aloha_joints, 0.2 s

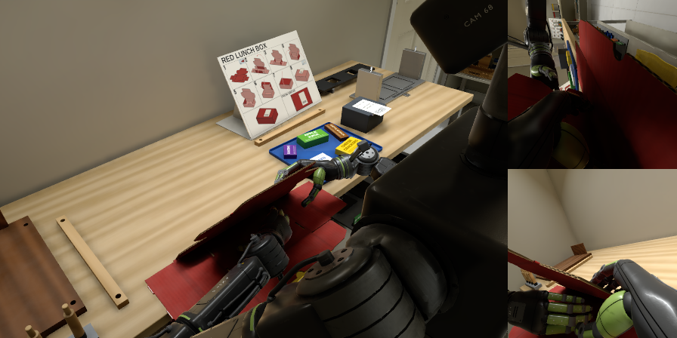R joints 2 25 -1 103 99 -60 -9, 421 -118 887, -13 91 -39, 92 26 30, 59, tips 14 9 125, 20 81 125, 4 84 125, -12 86 122, -28 87 110. L joints 42 36 -82 119 -1 -42 -8, 424 -8 818, 80 -5 -60, 4 100 -3, 96, tips 16 12 123, 22 -98 126, 4 -106 125, -13 -107 122, -28 -104 102. Torso joints 401. Base. Camera -58 435 1482, 61 -54 -58, -68 -73 -3
[0.727, 0.637, -1.435, 2.084, -0.023, -0.741, -0.145, 1.00, 0.016, 0.012, 0.123, 0.022, -0.098, 0.126, 0.004, -0.106, 0.125, -0.013, -0.107, 0.122, -0.028, -0.104, 0.102, 0.028, 0.434, -0.018, 1.796, 1.723, -1.046, -0.160, 0.61, 0.014, 0.009, 0.125, 0.020, 0.081, 0.125, 0.004, 0.084, 0.125, -0.012, 0.086, 0.122, -0.028, 0.087, 0.110, 0.401, 0.000, 0.000, 0.000]

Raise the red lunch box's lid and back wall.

[0.741, 0.626, -1.462, 2.072, 0.007, -0.768, -0.168, 1.00, 0.016, 0.011, 0.123, 0.036, -0.098, 0.126, 0.004, -0.106, 0.125, -0.013, -0.107, 0.122, -0.028, -0.104, 0.102, 0.013, 0.421, -0.007, 1.775, 1.758, -1.074, -0.253, 0.62, 0.015, 0.009, 0.125, 0.021, 0.083, 0.126, 0.004, 0.084, 0.125, -0.012, 0.085, 0.122, -0.029, 0.086, 0.109, 0.401, 0.000, 0.000, -0.001]
